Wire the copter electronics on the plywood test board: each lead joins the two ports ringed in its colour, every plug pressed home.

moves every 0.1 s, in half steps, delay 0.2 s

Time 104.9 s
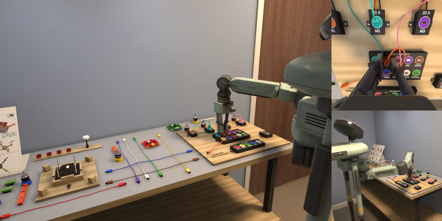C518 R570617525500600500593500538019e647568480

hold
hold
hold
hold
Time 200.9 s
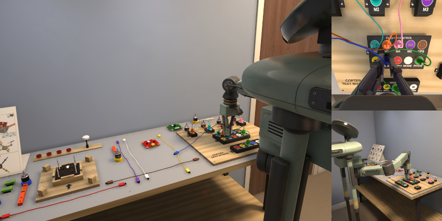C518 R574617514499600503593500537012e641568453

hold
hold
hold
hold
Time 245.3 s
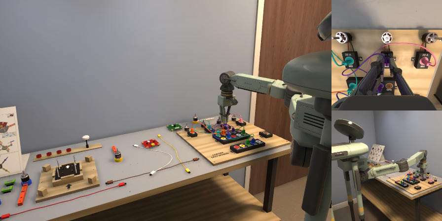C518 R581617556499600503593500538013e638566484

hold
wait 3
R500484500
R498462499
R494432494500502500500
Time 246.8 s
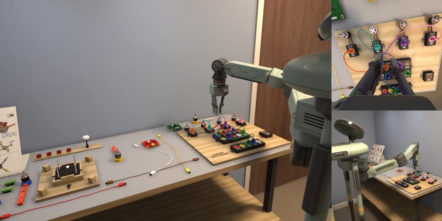C518 R561598536499600503599500516019e633553481

R396500392497532501500
R396500392497534501500e438500515
R397500395497534501500e431504515
R401508399497532501500e427498510
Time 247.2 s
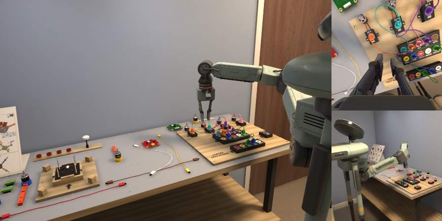C518 R540597513501600503600500493019e622549482

R404516399497530501500e420512512
R411528406499528502500e425524513
R417538415499526502500
R420544417499526502500
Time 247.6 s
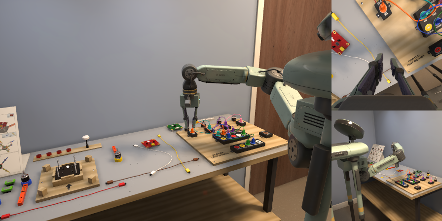C518 R519599492501600502596499471019e606551485

R419544416498526503500
R419544419499526502500
R421544420499526502500
R424542422499524502500
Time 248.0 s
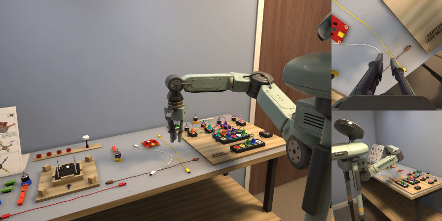C518 R502608474501600501589500454019e589553484

R428540424499522502500
R444532442499518502500
R465520463499512502500
R483510482499506502500
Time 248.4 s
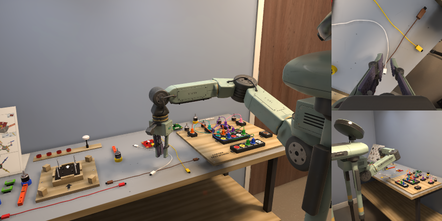C518 R487617459501600501580500440019e573555480

hold
hold
hold
hold
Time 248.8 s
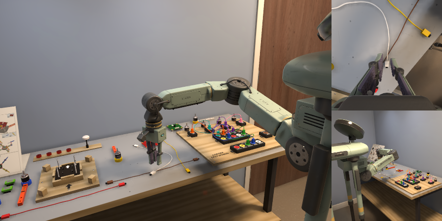C518 R484619455500600500577500436019e571556479

R494518491500504500500
R488534485500508500500
R488540485
R493532493
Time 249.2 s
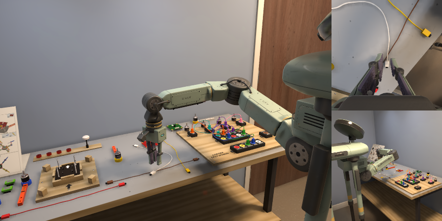C518 R483621454500600500576500435019e569557479

R498522496
R500514500
R500506500
hold
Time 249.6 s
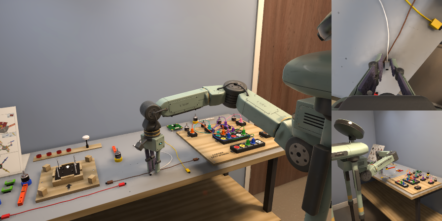C518 R482627453500600500575500434019e568560479

hold
R500500500500500500491
hold
hold
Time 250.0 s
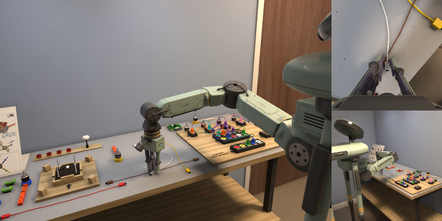C518 R482627453500600500575500434019e568560479

hold
hold
hold
R500482500
R500460500
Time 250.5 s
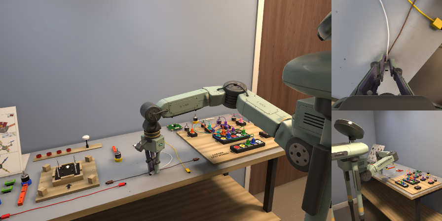C518 R482627453500600500575500434013e568560479

R501426503501502506500
R504396505505504510500e525472502
R508370510510508521500e538476508
R510356514512510529500e548476510
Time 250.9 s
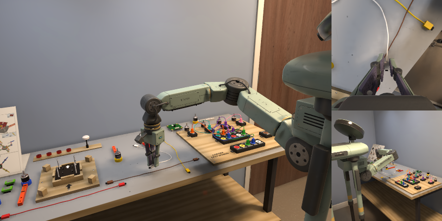C518 R482614453496600502574504433013e571554478

R511348517513512535500e550482511
R511346519515514536500e547474505
R511344524514516538500e542474501
R510346528515516536500e535472497
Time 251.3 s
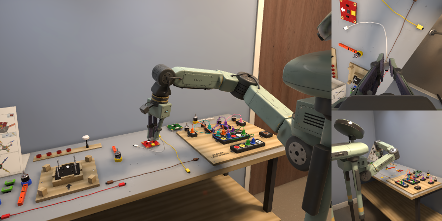C518 R484583456474596512565526428013e581550480

R509350534513516535500e532464492
R508348539513518535500e532458487
R509350537513516535500e517474489
R509360537511516534500e511480490
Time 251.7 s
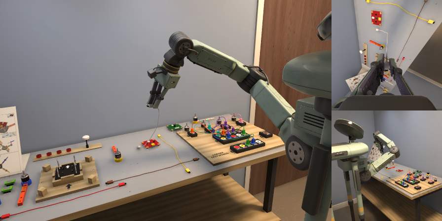C518 R486551463453585525547548425013e588543479

R506390530509512527500
R503424521505508518500
R501464510503504509500
hold
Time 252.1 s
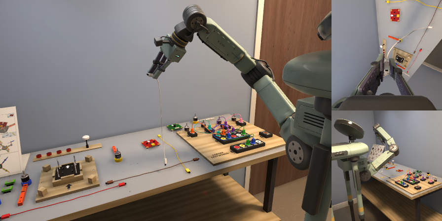C518 R488528468441573534531559425013e590538477

hold
hold
hold
B500501500
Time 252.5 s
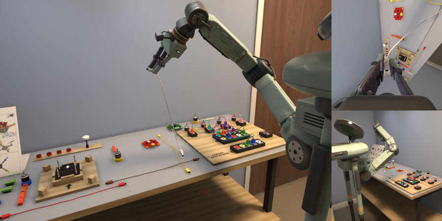C518 R488527469440572535529560425013e590538477

B500506500
B500515500
B499524500
B499532500
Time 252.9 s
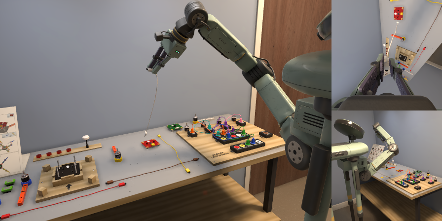C518 R486527468440572535529560425013e588538476

B499536500
B499538500
B499537500
B499535500
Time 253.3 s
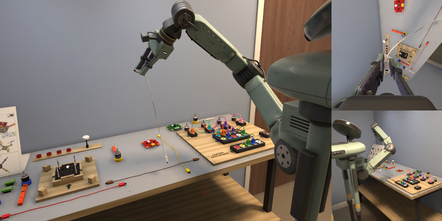C518 R471527462440572535529560425013e575538470

B499529500
B500521500
B500512500
hold
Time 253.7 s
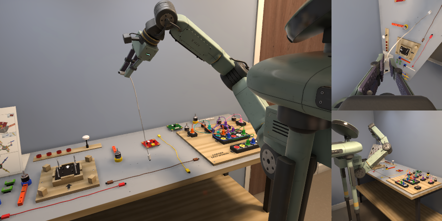C518 R461527457440572535529560425013e564538465

hold
hold
hold
hold
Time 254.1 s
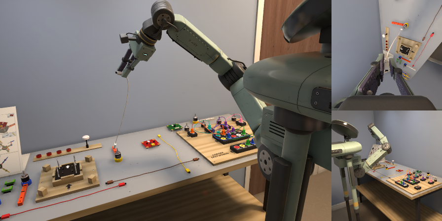C518 R461527457440572535529560425013e563538464

hold
hold
hold
hold
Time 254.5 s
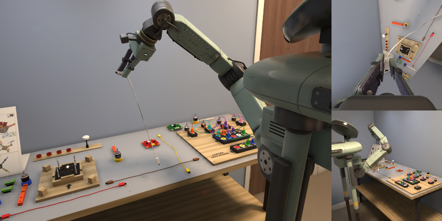C518 R461527457440572535529560425013e563538464

R513506516501502498500
R529512533503502495500
R554522564508504491500
R574530581510506488500
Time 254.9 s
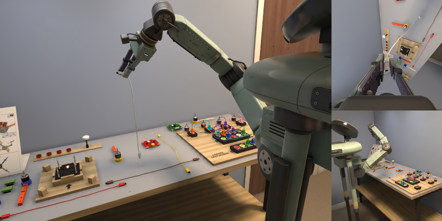C518 R463528460441573536529560426013e566539465

R592544589510508485500e576532523
R600552577508506484500e580538521
R609564559506506480500e586542518
R617572540504506479500e591542511
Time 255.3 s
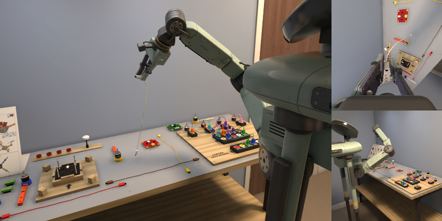C518 R481536477450575544532563429013e581545470

R621578531503506478500e609528494
R618580527501504479500e614524483
R617584526505498474500e621516469
R612588525507488471500e611522465
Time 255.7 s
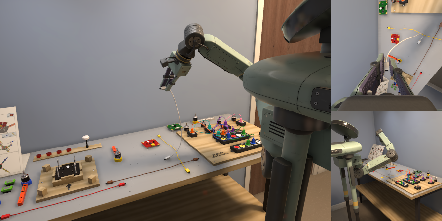C518 R505552484463580547538560430013e603552470

R608594525510478466500e604530461
R603598524511472464500e602530454
R605602526512468460500e595540452
R603596524512466460500
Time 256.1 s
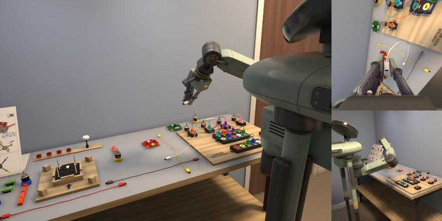C518 R528571489474583549560554441013e626558461

R601594521512460460500
R601588521513454461500
R594572516516442460500
R588558515519432460500
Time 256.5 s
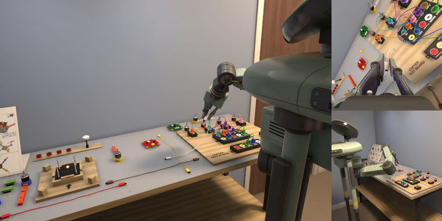C518 R549591494483584551586538466013e643571451

R583550511523424458500
R577548510523426460500
R559552508521442468500
R543558507515458477500
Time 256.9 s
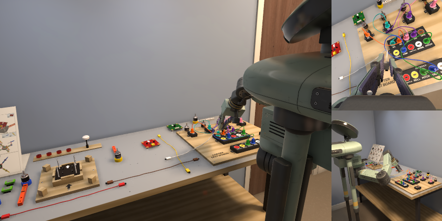C518 R566602497479581555598513518013e657586434

R522550503509476487500
R509538501
R501520498503498499500
hold
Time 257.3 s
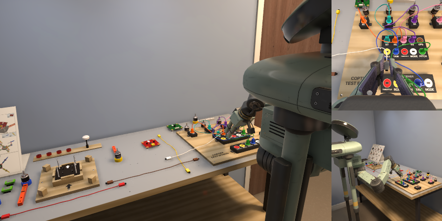C518 R572612498477579556593501538013e662595424

hold
hold
hold
hold
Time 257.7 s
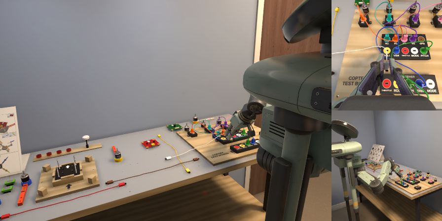C518 R572613497477579557593500538013e662596423

hold
hold
hold
hold
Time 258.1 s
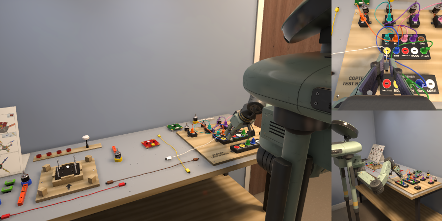C518 R572613497477579557593500538013e662596423

hold
hold
hold
hold
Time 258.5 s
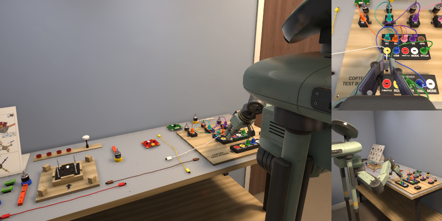C518 R572613497477579557593500538013e662596423

hold
hold
hold
R500522500
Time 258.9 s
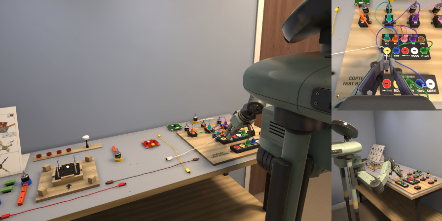C518 R572613497477579557593500538013e662596423

R500542500
R500544500e500532488
R502530497e495524492
R504508493
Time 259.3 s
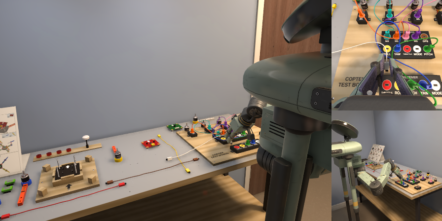C518 R572619497476579557593500538013e662600422

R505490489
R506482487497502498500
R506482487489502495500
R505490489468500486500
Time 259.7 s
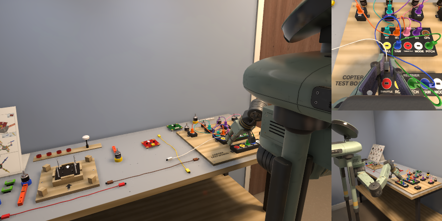C518 R573619495477579557593500537013e662600420

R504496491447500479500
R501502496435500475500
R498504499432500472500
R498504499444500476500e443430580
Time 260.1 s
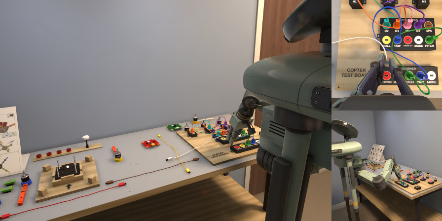C518 R574618494488595529593500537013e657585434

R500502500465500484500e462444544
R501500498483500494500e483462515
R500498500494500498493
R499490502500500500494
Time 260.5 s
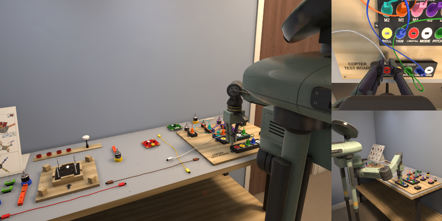C518 R573618494500600500593500537013e648573446

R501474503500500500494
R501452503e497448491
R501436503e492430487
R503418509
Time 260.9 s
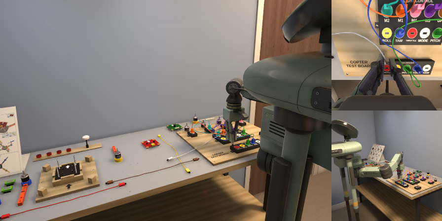C518 R573613494500600499593500537012e648569445

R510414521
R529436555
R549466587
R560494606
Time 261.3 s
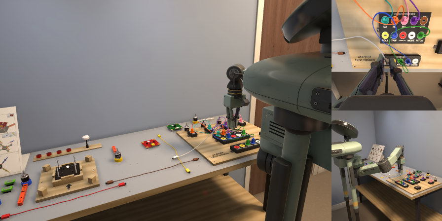C518 R576597499500600500593500537012e645559445

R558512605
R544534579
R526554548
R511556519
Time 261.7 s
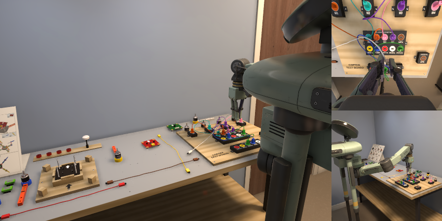C518 R587599519499600498593501537012e640561451

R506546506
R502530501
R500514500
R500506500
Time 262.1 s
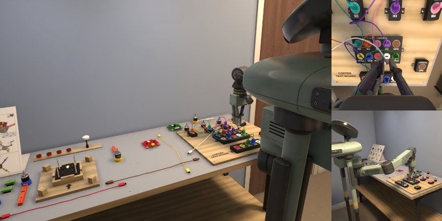C518 R588608521500600500593500537012e642566451

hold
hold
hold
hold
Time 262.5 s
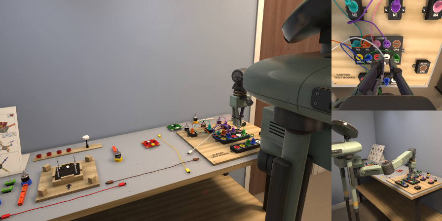C518 R588609521500600500593500537012e642566451

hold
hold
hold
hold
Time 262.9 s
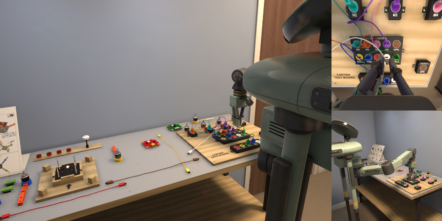C518 R588609521500600500593500537012e642566451

hold
R503512492508500503500
R504522486511500505500
R505524489509500504500
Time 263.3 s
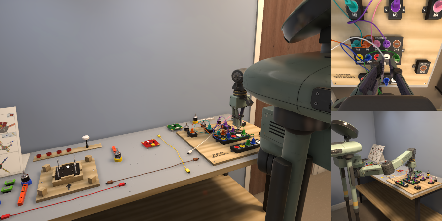C518 R589610521499600502593500537012e643567450

R502520497
R500516500
R499510502
R498506503
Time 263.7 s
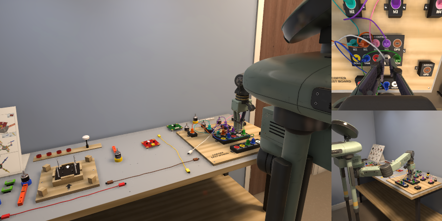C518 R589614520498600506593500537012e646570447

R498508503
R499512502
R500516500
R500520500
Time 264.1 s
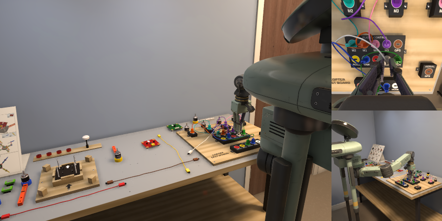C518 R589615520498600505593500537012e646571448

R500524500
hold
hold
R499516502
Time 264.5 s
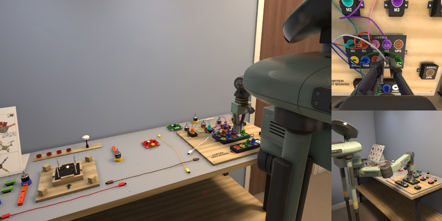C518 R589617520498600506593500537012e647571447

hold
hold
hold
R500508500
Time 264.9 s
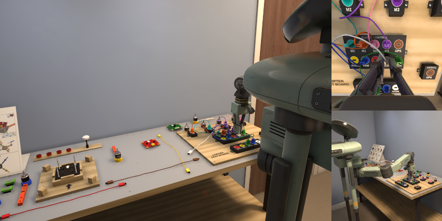C518 R589617520498600506593500537012e646571447

R500502500
R500500500
R500498500
hold
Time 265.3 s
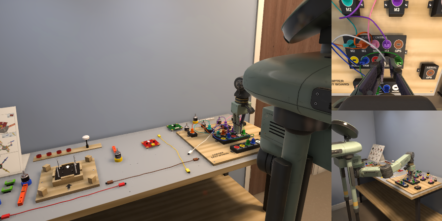C518 R589617520498600506593500537012e647571447

hold
R500498500500500500510
R500498500500500500507
hold
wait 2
